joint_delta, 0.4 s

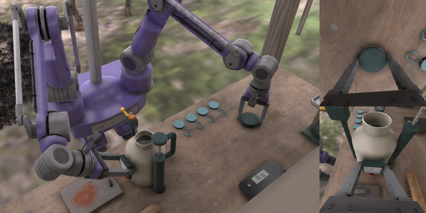R joints 22 10 110 51 100 70, 400 -169 93, 3 77 -64, 100 -4 0, 52. L joints 20 17 104 3 81 100, 450 349 15, 0 0 -100, -87 -50 0, 69. Torso joints 254. Camera 890 -404 845, -58 43 -69, 59 81 1

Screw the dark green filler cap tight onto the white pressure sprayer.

R500500500500500500490 L499465391509506482490
